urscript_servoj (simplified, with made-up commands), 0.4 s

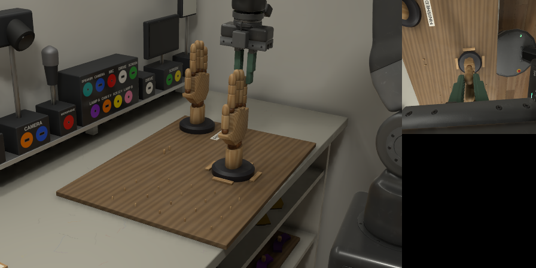R joints 18 24 90 0 66 -104, 459 -198 242, 1 -1 -100, -100 6 -1, 16. Torso joints 480. Base. Camera 55 940 585, 38 -85 -38, -91 -42 3
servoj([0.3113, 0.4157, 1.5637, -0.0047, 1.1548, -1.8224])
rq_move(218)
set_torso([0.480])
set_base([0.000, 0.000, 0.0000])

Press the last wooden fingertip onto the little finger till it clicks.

servoj([0.3105, 0.4099, 1.5554, -0.0008, 1.1739, -1.8231])
rq_move(255)
